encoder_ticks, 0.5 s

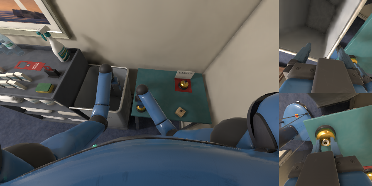R joints -24 3 98 0 -101 -52, 421 -60 867, 0 0 -100, 97 -24 0, 33. L joints -9 21 85 0 -106 9, 554 144 928, 0 0 -100, 0 -100 0, 94. Torso joints 761. Base. Camera 95 -7 1668, 47 -5 -88, -12 -99 0
1771,2082,3166,2051,895,1457,33,1950,2285,3017,2048,841,2146,94,761,0,0,2048

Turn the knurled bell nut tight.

1769,2080,3167,2049,899,1120,0,1950,2285,3017,2048,841,2146,94,761,0,0,2048
